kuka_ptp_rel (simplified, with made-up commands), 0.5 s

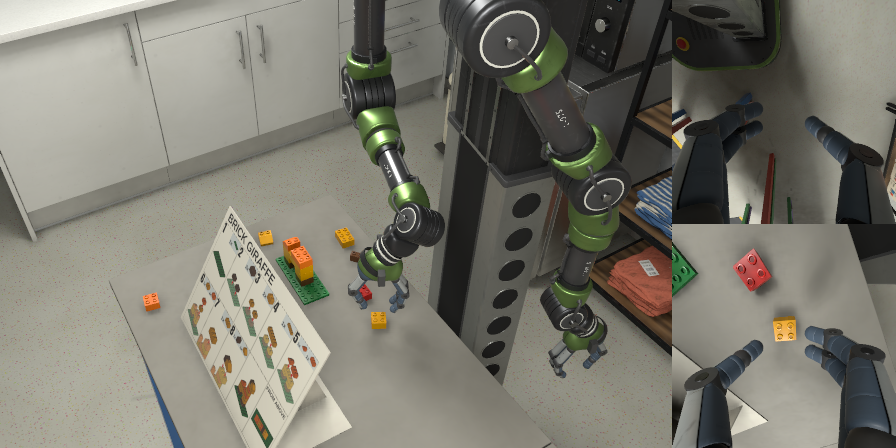R joints -86 -6 88 -39 -92 -74, 169 86 867, 0 0 -100, -95 31 0, 46, tips 0 -32 145, 12 31 146, -12 31 147. L joints -7 -41 43 0 -43 0, -239 263 684, -2 0 -100, -99 13 2, 46, tips 0 32 145, 12 -31 147, -12 -31 147. Torso joints 814. Base. Camera 551 972 1985, -23 -70 -68, -95 33 -2

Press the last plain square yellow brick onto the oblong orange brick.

R: PTP_REL {A1 -0.16, A2 0.45, A3 -1.78, A4 0.06, A5 0.93, A6 0.94}
R: GRIP(43.9)
R: SET_thumb({thumb_x 0.0, thumb_y 2.2, thumb_z 0.0})
R: SET_middle({middle_x 0.0, middle_y -1.6, middle_z 0.5})
L: GRIP(45.9)
